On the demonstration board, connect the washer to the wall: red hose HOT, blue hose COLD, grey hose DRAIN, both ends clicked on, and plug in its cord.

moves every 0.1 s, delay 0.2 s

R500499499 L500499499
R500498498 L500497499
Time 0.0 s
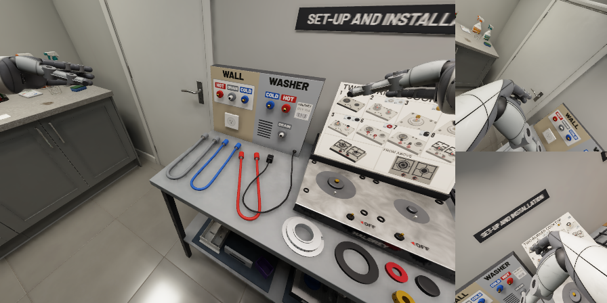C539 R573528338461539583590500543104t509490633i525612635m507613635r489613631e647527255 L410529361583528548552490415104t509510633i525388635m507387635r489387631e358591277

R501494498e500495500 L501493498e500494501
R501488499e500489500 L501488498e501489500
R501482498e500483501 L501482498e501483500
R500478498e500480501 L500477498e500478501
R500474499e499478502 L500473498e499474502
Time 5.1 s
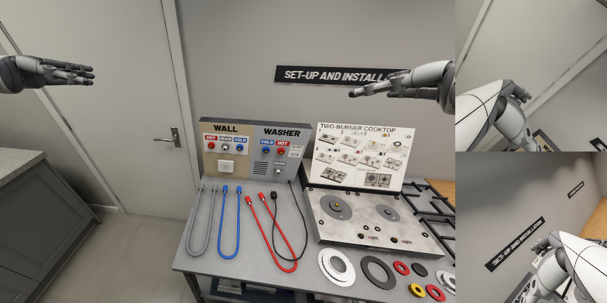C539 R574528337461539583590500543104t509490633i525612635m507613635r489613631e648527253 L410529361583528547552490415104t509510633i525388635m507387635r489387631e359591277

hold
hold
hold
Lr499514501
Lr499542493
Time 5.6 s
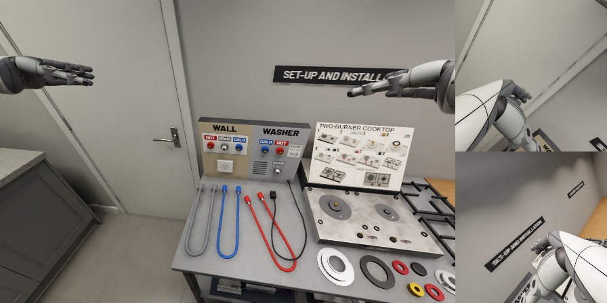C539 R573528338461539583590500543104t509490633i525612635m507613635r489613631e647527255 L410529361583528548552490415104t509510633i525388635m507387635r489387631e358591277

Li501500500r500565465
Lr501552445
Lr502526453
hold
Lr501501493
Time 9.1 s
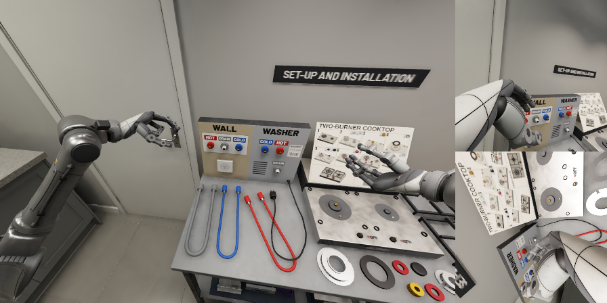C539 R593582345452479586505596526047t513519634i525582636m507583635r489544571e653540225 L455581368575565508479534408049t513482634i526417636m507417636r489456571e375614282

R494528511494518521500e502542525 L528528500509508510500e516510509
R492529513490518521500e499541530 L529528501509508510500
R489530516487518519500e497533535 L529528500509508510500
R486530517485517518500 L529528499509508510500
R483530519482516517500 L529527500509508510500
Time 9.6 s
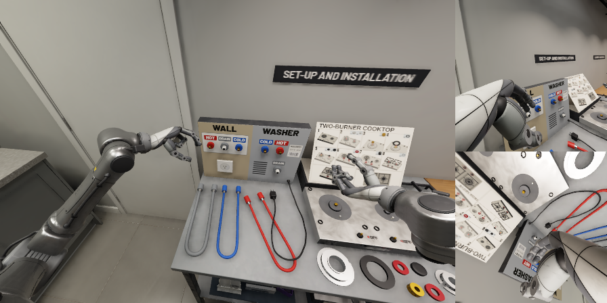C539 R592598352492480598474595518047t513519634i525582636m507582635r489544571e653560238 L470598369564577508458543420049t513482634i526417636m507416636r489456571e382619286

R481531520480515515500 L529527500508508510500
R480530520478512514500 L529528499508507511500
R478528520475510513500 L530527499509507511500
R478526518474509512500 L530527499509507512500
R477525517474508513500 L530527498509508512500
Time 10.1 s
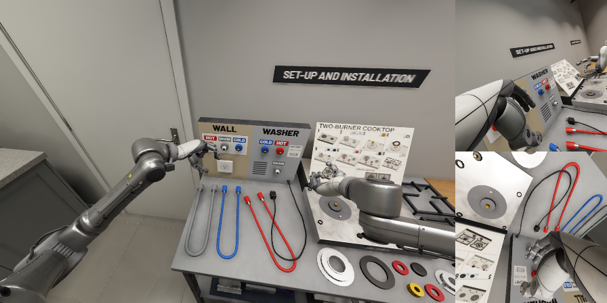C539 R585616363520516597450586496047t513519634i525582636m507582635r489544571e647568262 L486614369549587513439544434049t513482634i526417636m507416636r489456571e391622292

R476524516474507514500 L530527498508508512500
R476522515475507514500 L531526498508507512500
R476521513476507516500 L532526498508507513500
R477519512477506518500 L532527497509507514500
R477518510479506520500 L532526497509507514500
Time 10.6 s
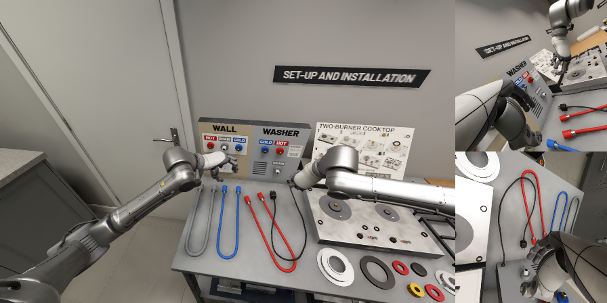C539 R573632371522562575429563469047t513519634i525582636m507582635r489544571e636566284 L502629369530593521421537451049t513482634i526417636m507416636r489456571e403625299

R477518509480506520500 L532526496508507515500
R478517507481506521500 L531526496508507515500
R480515506483507523500 L529527497509507515500
R482517505485507523500 L522527498507505512500
R485520505487506522500 L514526500504502506500
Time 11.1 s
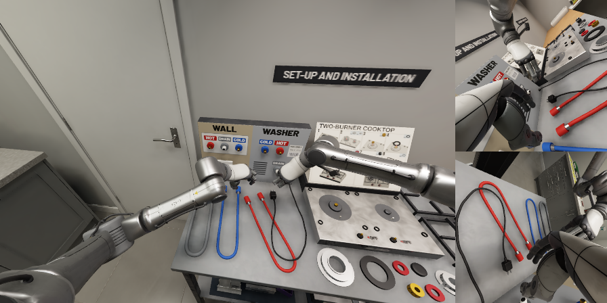C539 R560643376500589545409519462047t513519634i525582636m507582635r489544571e625573294 L518645368507594533408519467049t513482634i526417636m507416636r489456571e419625305

R489525506491504515500 L506526503502501502500
R493531507496502506500 L502527505
R496532507 L499524505
R499528506 L499519504
R500517503 L500511502
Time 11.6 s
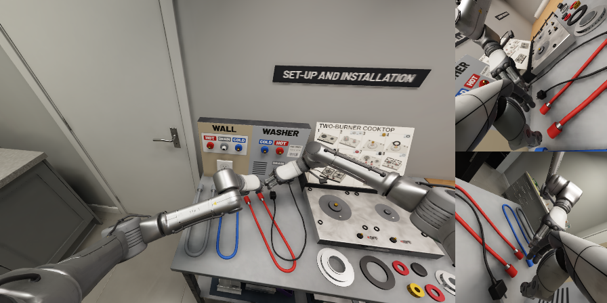C539 R553657379478593530406487469047t513519634i525582636m507582635r489544571e615588297 L524659371500593538405512471049t513482634i526417636m507416636r489456571e424628304

hold
hold
L499498498
hold
hold
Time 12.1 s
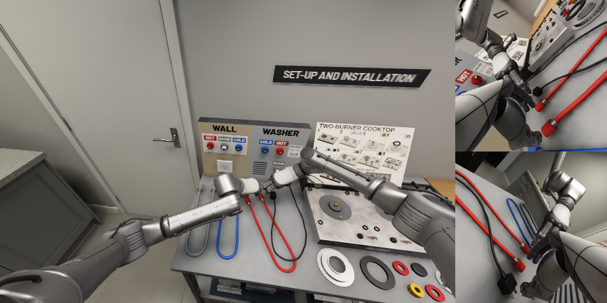C539 R553664381478593530406488469047t513519634i525582636m507582635r489544571e612591298 L524664372500593538405512471049t513482634i526417636m507416636r489456571e425629303

hold
R499498499 L499498499
hold
hold
hold
L499510502t500498500i500503500m500503499
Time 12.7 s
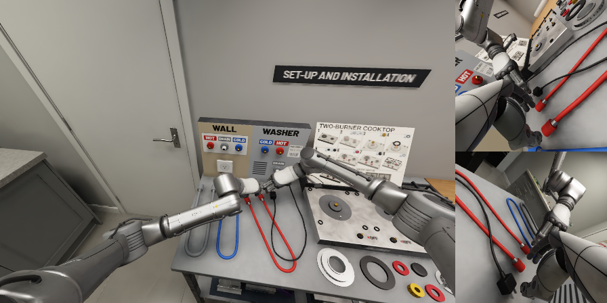C539 R553664381478593530406488469047t513519634i525582636m507582635r489544571e612590298 L524663372500593538405512471049t513482634i526417636m507416636r489456571e424629303

L499522506t501495501i500505500m500506500
L499527506t501495500i500506500
L499526504t501496500i500506500m500505500
L498523501t501495500i500506500m500506500
R499498498 L499519499i500506500m500506500
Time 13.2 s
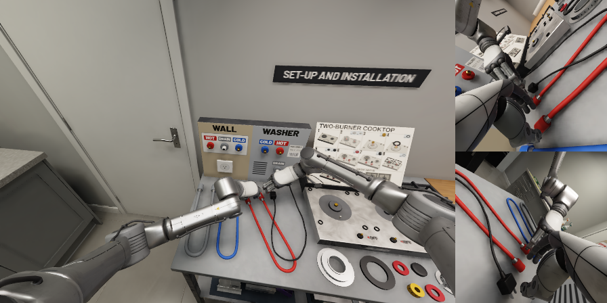C539 R553664381478593530406488469047t513519634i525582636m507582635r489544571e612590298 L524674374500593538405512471038t514477634i526423636m507422636r489456571e427631301

L499511498t501496500i500506500m500505500
Lt501495500i500506500m500506500
L499500499i500506500m500506500
Lt501495500i500506500m500506500
Lt500499500i500501500m500503500
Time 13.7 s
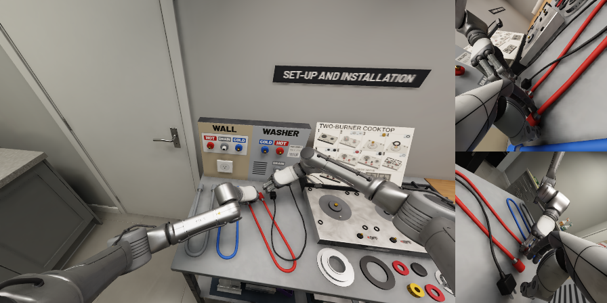C539 R553663381478593530406488469047t513519634i525582636m507582635r489544571e612590298 L524679374500593538405512471024t515471634i526432636m507431636r489456571e428632299

Lt501490498i499505498m500504498r500500499
Lt502480494i498509496m500508495r500500497
Lt503472490i498513495m500512494
Lt503473491m499511495r500500497
Lt502474491i498513496m499512495r500500497
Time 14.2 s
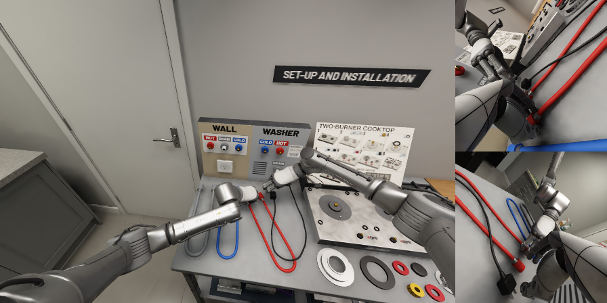C539 R553663381478593530406488469047t513519634i525582636m507582635r489544571e612590298 L524679374500593538405512471020t515470634i525434635m507433635r489456569e428632299

Rt500501500i500499500m500499500 L500498499t503470489i497516495m499514494r500500497
L499489499t503468487i497517494m499515493r500500497
L499477499t503473491i498515495m499513495r500499497
L496469499t502473491r500499497
R497499498 L491466497t502473490r500499497
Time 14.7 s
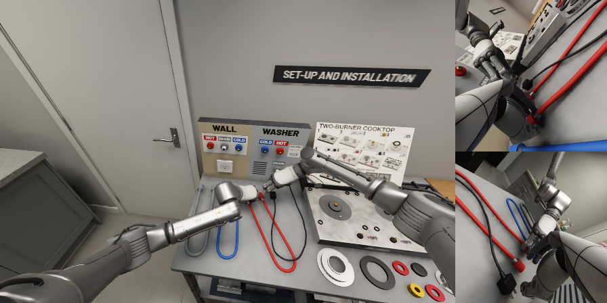C539 R553663381478593530406488469045t514520634i525582636m507581635r489544571e612590298 L523673374500593538405512471020t515469634i526434636m506433635r489455564e426631300

R486499498500501500500 L481467494t503471489i497516494m500514494r500499497
R475500497500502500500e493502504 L474469491499500500500t503467487i497517493m499516492
R470500496501502500500e492501506 L474476492t504464484i497519492m499518491r500499499
R473500496e492502505 L480483494t504462484i497520492r500499499
R484499497e493502504 L490491496t504462483i496520492
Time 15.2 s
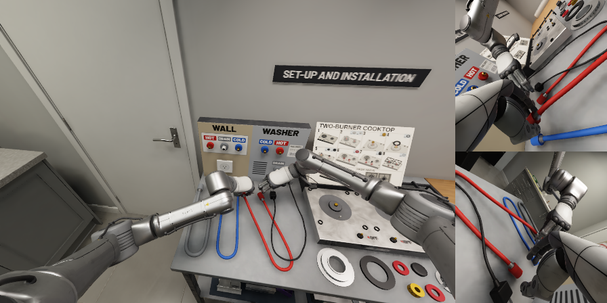C539 R545664380479593531405488471045t514520634i525582636m507581635r489544571e611590299 L514659371501593538405512471019t515469634i526434635m506434635r489454561e415627302

L497497498t503465486i496518493m499517492
Lt503469488i496516494m499515494
Lt503467487i497517493m499515493
Lt504464485i497519493m500517492
R499499499 Lt504462483i497520492m500518491
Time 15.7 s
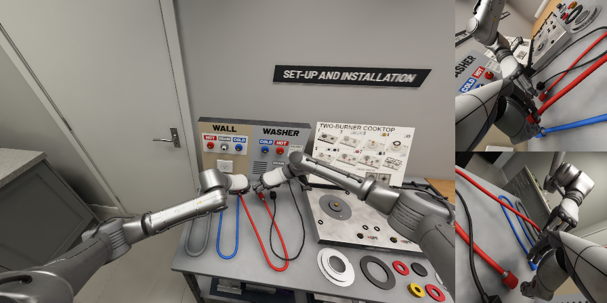C539 R541664380479593531405488471045t514520634i525582636m507581635r489544571e610591300 L512657371500593537405512471019t515469634i525434636m506434635r489453560e413626302

R500505499t500503500i500496500m500496500 Lt504462483m499518491
R501516500t501504500i500495500m500495500 Lt504462483
R502524500i500494500m500495500 Lt504463484
R501526500500499500500t501504500i500494500m500495500 Lt504463484
R501524499i500494500m500495500 Lt504463484
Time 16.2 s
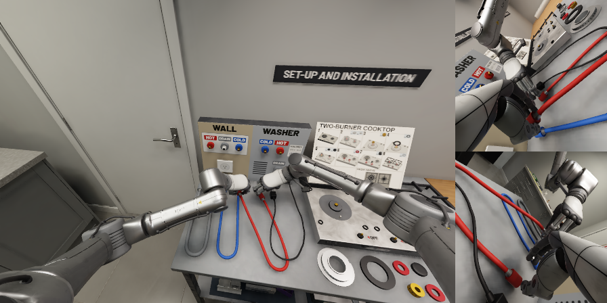C539 R542670380479593531405488471037t514523634i525577636m507577635r489544571e607595300 L512657371500593537405512471019t515469634i526434636m506433635r489453560e413626302

R500521499t500503501i500494500m500495500 Lt504463484
R500515499t500503501i500494500m500495500 Lt504463484
R499506498t501504500i500494500m500495500 Lt504463484
R499502498t501505500i500494500m500495500 Lt504463484
Rt501506500m500495500 Lt504463484
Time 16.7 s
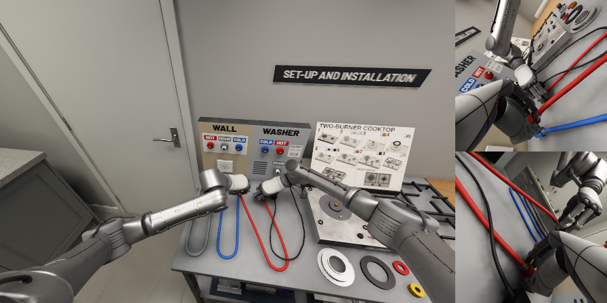C539 R542679381478593531405488470025t515527635i526568636m507569636r489544571e602600300 L512657371500593537405512471019t515469634i526434636m506434635r489453560e413626303

Rt500502500i500499500m500494500 Lt504463484
Rt501511497i499494498m500496498r500500499 Lt504463484
Rt502520494i498489496m500492496r500500497 Lt503463484
Rt503529491i498485495m499489494 Lt503463484
Rt503528491i498486495r500500497 Lt503463484i496521492
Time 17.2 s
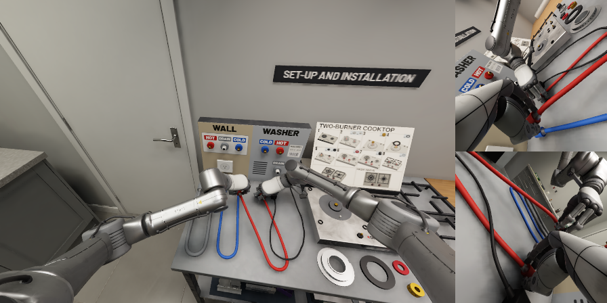C539 R542679381479593531405488470021t515528634i526565636m507566635r489544570e602600300 L512657371500593537405512471019t515469634i526434636m506434635r489453560e413626303

R498495498t504537485i497482492m499485492r500500497e499496503 L496496499t503463484
R496485498t505539483i496481492m500484492r500500497e504491503 L491492500t503463484
R496472499500502501500t504536486i496482493m500485493r500500497e511486501 L483486504500502500500t503463483i497521491
R498464496500504500500t503528490i497486495m499489495r500501497e517483499 L474479509500505500500t503463484
R500459496500506500500t503528490r500501497e520479497 L468473513500508500500t503463484
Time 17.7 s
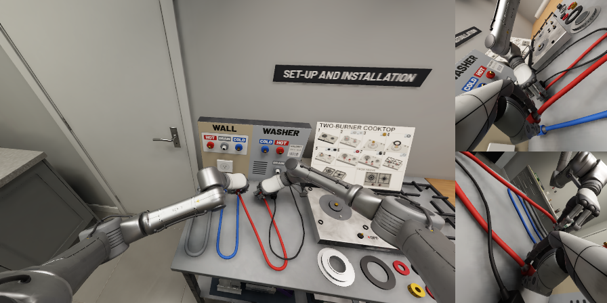C539 R541674380479593531405488471019t515530634i526565636m508565635r489544565e606596300 L508654371501593537405512472019t515469634i525434636m506434635r489453560e409623303

R501459496500507501500t503528490r500501497e521477496 L465470516500510499500t503463484
R504459496500508501500t503528490 L463470518499510499500t503462484
R507459496500508500500t503532488i497483493m500487494r500501498 L463471518499510500500t503462484
R513459496500509500500t504535486i497481493m500485493 L466473516499510500500t503462484
R519457496500510501500t504538483i496479491m499483491r500502499 L470475514499509500500t503462484
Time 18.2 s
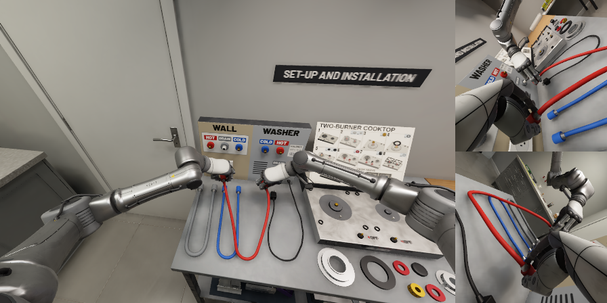C539 R544650379484593534402488486019t515530634i526565636m507566635r489545561e619583296 L489638381508593537401512490019t515469634i526434636m506434635r489453560e391604310

R524456496500510501500t504538483e521471488 L473477513499508500500t503463484m500517492e487472506
R526456497500510500500t504538484m499483492e519470489 L475479513499507500500t503463484
R522462504499510500500t504538484e512476493 L479481517500508500500t503463484
R516471515500509500500t504538484e501484503 L486483524500508500500t503462484
R510480523500507500500t504538483 L494485528499507500500t503462484
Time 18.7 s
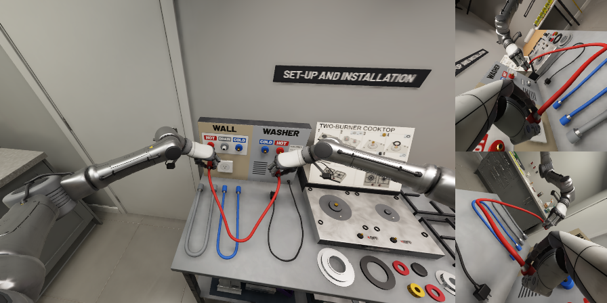C539 R556629380491593537401488505019t515530634i525565636m507565635r489547560e631567290 L476628390513593535401512505019t515469634i526434636m508434635r489453560e383589313

R506488524500506500500t504538484 L499489526499506500500t503462484
R503493517500504500500t503531488i498483493m498487494 L501493517500504500500t503463484
Rt502527490i499484494m498489495 L501496506t503463484
Rt502527490 Lt503462484
Rt502528490i498485494 L500498496500500501500t503462483
